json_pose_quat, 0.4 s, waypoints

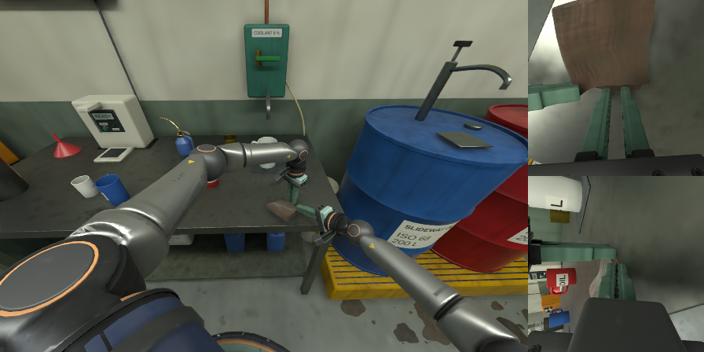R 542 188 881, 30 85 -44, -8 -44 -90, 2. L 568 238 874, 0 -2 -100, 21 98 -2, 12. Camera 109 49 1396, 63 45 -64, 58 -82 0
{"right": {"position": [0.542, 0.188, 0.881], "rotation": [0.517, -0.841, 0.112, -0.109], "gripper": 0.002}, "left": {"position": [0.568, 0.238, 0.874], "rotation": [0.000, 0.108, 0.994, -0.010], "gripper": 0.012}}

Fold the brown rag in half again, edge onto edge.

{"right": {"position": [0.542, 0.185, 0.882], "rotation": [0.517, -0.841, 0.113, -0.107], "gripper": 0.009}, "left": {"position": [0.568, 0.238, 0.870], "rotation": [0.000, 0.108, 0.994, -0.011]}}
